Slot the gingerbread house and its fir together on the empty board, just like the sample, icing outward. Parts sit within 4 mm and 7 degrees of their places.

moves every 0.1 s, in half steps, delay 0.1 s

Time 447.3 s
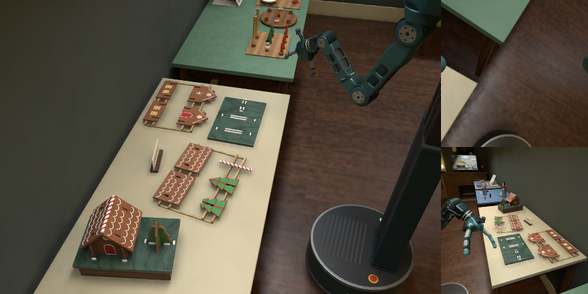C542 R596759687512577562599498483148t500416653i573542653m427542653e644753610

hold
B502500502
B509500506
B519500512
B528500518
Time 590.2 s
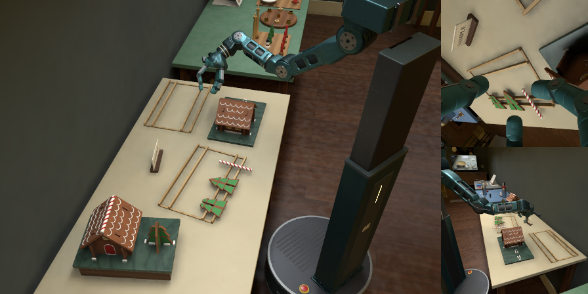C542 R487765632475579444595531502044t500463653i524514653m477513653e566731620

R495504435501494507500t500504498i495497498m505497498
R503510436499494506500t500509496i486492494m513492494
R512516437t500502499i498499499m502499499
R519520440498496501500t500508498i493496497m507496497
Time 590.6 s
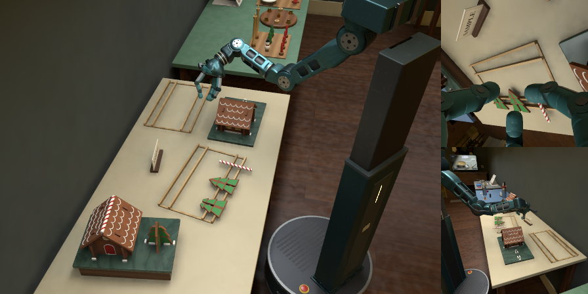C542 R485766619474579444593536507024t500475651i516509651m484509651e568737612

R525526442t500513495i488493493m512493493
R531530445497498500500t500498502i506504503m494504503
R534532450497498500500t500494504
R536532452497498500500
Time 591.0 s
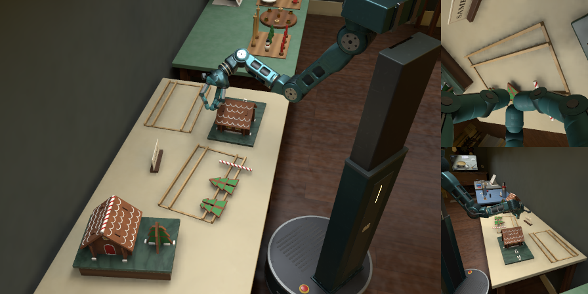C542 R490771606475578443593536508006t500485648i508505647m492505647e575745604

R537532453496500498500
R541534455496500498500
R542534457498500497500
R541536458498500497500
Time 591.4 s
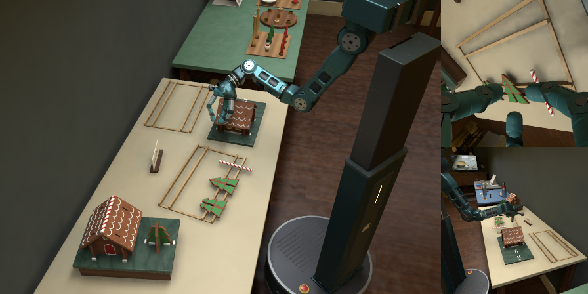C542 R498778596475577441593536508028t500477653i519511653m481511653e584751596

R539536456496500498500
R541538458496500498500
R539540459498502497500
R536542459
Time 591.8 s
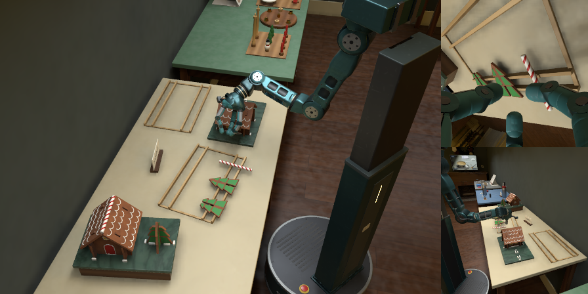C542 R507786587477576440594534507029t500477653i519511653m480511653e594755589

R532544460499502498500
R530546461499504498500
R525544467
R519538472502502499500
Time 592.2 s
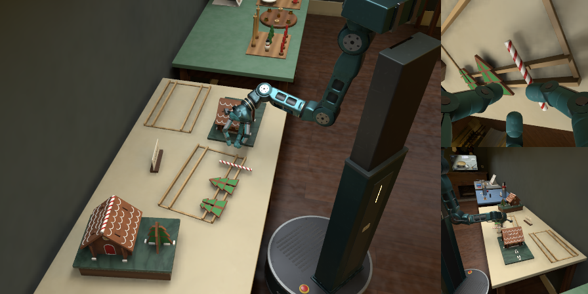C542 R514795578476576439594533505029t500477653i519511653m480511653e603757583

R512528480502502499500
R506520488
R503510495
hold
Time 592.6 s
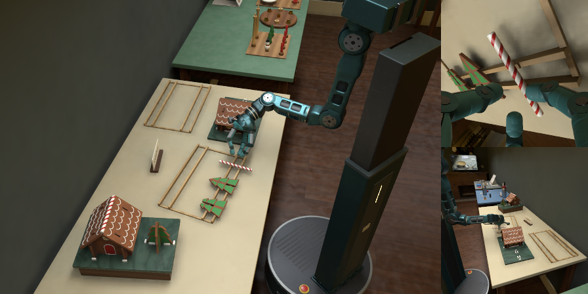C542 R517802573476577440595532503029t500477653i519511653m480511653e607758580

R500500500
hold
R499502498
R497508492
R494518487500502500500
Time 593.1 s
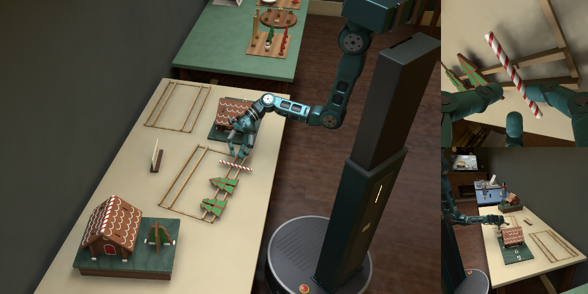C542 R517803573476577440595532503029t500477653i519511653m480511653e607758580

R490526480
R489532476
R491526479
R494520487
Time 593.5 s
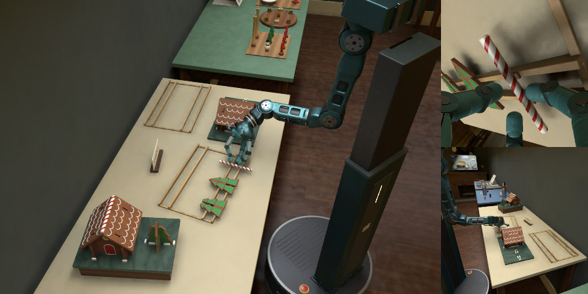C542 R515809568476577440595532503029t500477653i519511653m480511653e607758580

R495512491
R497508492
hold
hold
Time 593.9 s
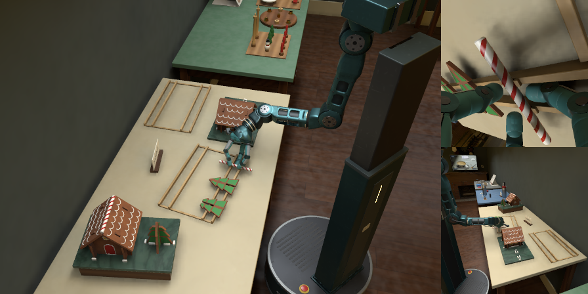C542 R514811566476577440595532503029t500477653i519511653m480511653e606757580

hold
Rt500506500i495497500m505497500
hold
Rt500506500i495497500m505497500
Rt500506500i495497500m505497500
Rt500506500i497498500m505497500
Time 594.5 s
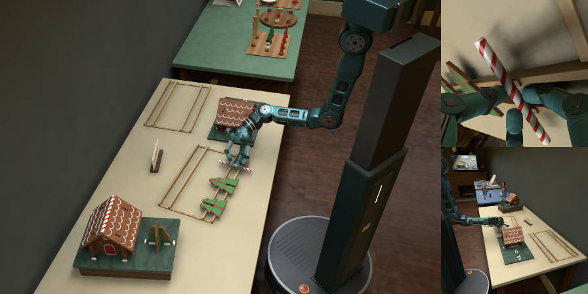C542 R514811566476577440595532503018t500483653i515509653m485509653e606757580

Rt500501499i499500499m506497499
Rm506496499
Rm507496499
R500502500
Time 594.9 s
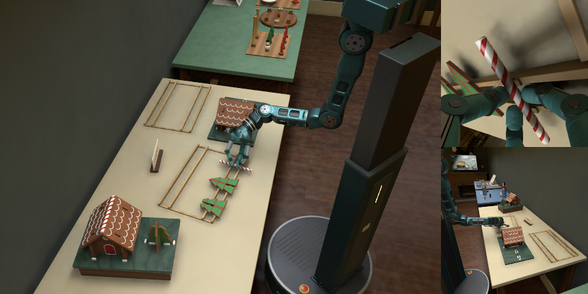C542 R514811566476577440595532503014t500485653i515509653m488507654e606757580

Rm508496498
Rt500503499i495497498m507496496
Rt500506497i491495495m510494493
Rt500506497i490494495m511494493
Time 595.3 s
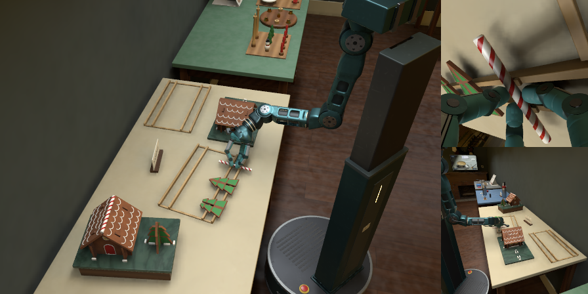C542 R515811566476576440595532503012t500486652i516509653m490506654e606757580

hold
hold
R500496500
R500488500
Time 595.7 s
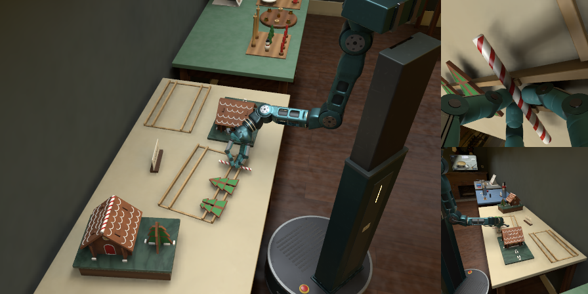C542 R515811566476577440595532503009t500489651i515509652m491505653e606757580

R500472500t500502499i492495496m508495495
R500458500t500501500i493496497m507496496
R500458500
R500466500
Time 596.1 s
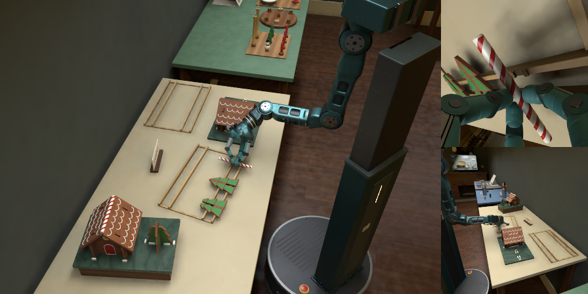C542 R515806566476577441595532503009t500489650i516509653m492505653e607758580

R499480498
hold
hold
hold
